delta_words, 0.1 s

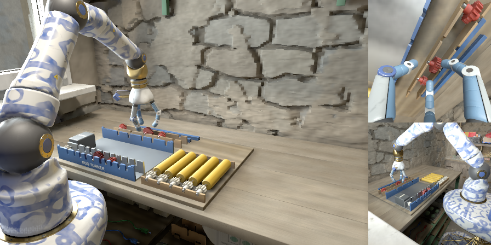R -160 352 1034, 5 100 7, 51 -9 86, 55, tips 0 -36 147, 31 18 147, -31 18 147. Base. Camera 433, -1 32 95, 100 3 0

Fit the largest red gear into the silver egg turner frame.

R left 1 down 10 away 1 tipaway 0t500500500i500500500m500500500 B500500500
